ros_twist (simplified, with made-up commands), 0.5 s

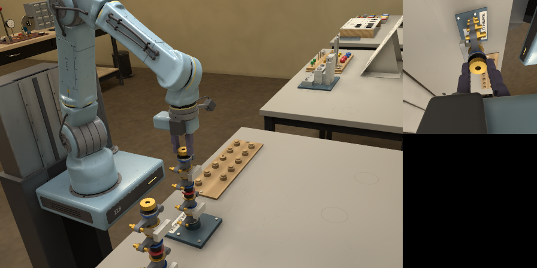R 463 -39 248, 0 0 -100, -100 -2 0, 27. Base. Camera 911 -698 666, -47 77 -43, 87 49 -9

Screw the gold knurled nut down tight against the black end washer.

twist: {linear: {x: -0.005, y: -0.015, z: 0.000}, angular: {x: 0.01, y: -0.02, z: -1.09}}
gripper: {position: 0.017}
cmd_vel: {linear: {x: 0.000, y: 0.000}, angular: {z: 0.000}}
